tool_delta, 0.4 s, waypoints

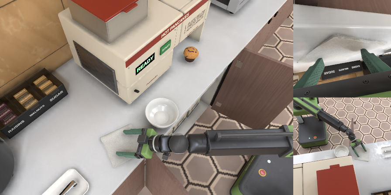R -92 934 380, -85 49 21, -24 0 -97, 90. Camera 953, 1 84 55, 100 -1 0

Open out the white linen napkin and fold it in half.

R516501474508501504500
